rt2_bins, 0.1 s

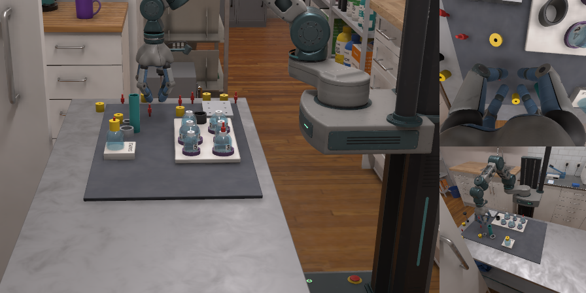R 573 -204 91, -1 1 -100, 65 76 0, 33, tips 0 -26 157, 26 0 158, 0 26 158, -26 0 158. Camera 539 1809 743, -7 -92 -38, -100 7 2

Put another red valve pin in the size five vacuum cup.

0 132 121 123 128 128 128 203 128 128 128 128 128 128 128 128 128 128 128 128
